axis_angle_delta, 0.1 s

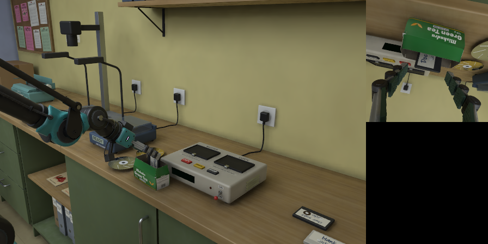R 579 357 118, 60 50 -63, -66 75 -2, 84. Camera 674 -673 555, 2 95 -30, 100 -2 0

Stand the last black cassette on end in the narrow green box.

position: 0.9 -1.2 2.9; rotation: -0.81 -0.51 0.31 8.2
